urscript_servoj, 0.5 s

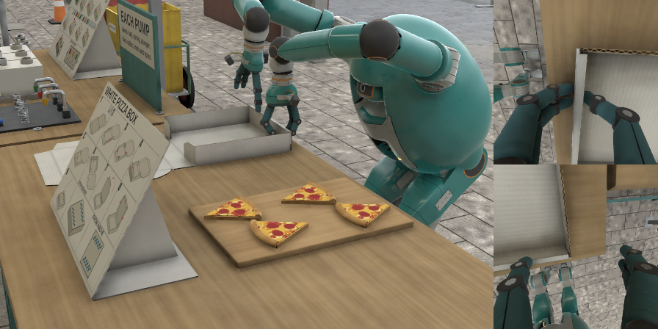R joints 141 59 -90 105 -72 96 -12, 482 -130 86, 0 -22 -98, -6 -97 22, 126, tips 0 -76 145, 12 73 147, -12 74 147. L joints 140 57 -98 108 -72 75 73, 483 74 26, 1 -1 -100, 100 -4 1, 12, tips 0 17 144, 12 -12 144, -12 -12 144. Torso joints 304. Base. Camera 1320 1634 647, -40 -84 -37, -90 43 0
servoj([2.4543, 1.0273, -1.5719, 1.8372, -1.2588, 1.6819, -0.2158]) # right
rq_move(0) # right
set_thumb([0.000, -0.076, 0.145]) # right
set_index([0.012, 0.073, 0.147]) # right
set_middle([-0.012, 0.074, 0.147]) # right
servoj([2.4426, 0.9990, -1.7140, 1.8772, -1.2532, 1.3071, 1.2692]) # left
rq_move(231) # left
set_thumb([0.000, 0.017, 0.144]) # left
set_index([0.012, -0.012, 0.144]) # left
set_middle([-0.012, -0.012, 0.144]) # left
set_torso([0.304])
set_base([0.000, 0.000, 0.0000])

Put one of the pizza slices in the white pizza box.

servoj([2.4913, 0.9860, -1.5722, 1.7939, -1.2338, 1.7623, -0.2202]) # right
rq_move(1) # right
set_thumb([0.000, -0.075, 0.145]) # right
set_middle([-0.012, 0.073, 0.147]) # right
rq_move(217) # left
set_thumb([0.000, 0.018, 0.145]) # left
set_index([0.012, -0.018, 0.147]) # left
set_middle([-0.012, -0.018, 0.147]) # left
set_base([0.000, 0.000, 0.0001])
